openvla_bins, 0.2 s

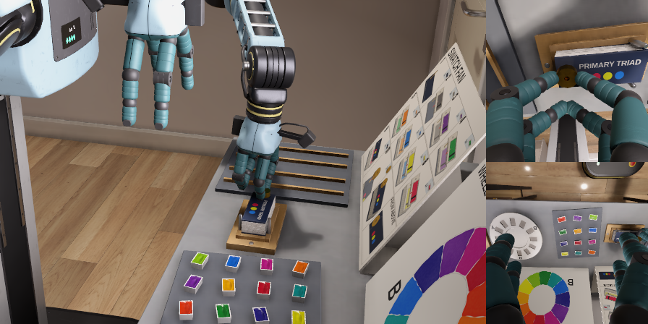R -101 -81 816, -3 90 44, 16 -43 89, 112, tips 19 -66 131, 19 66 131, -19 66 131, -19 -66 131. L 18 43 1166, -12 88 46, -30 41 -86, 16, tips 19 16 129, 19 -16 130, -19 -5 126, -19 5 126. Base. Camera 611, 3 -90 -44

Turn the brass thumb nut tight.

128 128 128 128 128 128 255 128 128 128 128 128 128 128 128 128 128 128 128 128 128 128 129 136 133 2 128 128 128 128 128 128 128 128 128 128 128 128 128 128 128
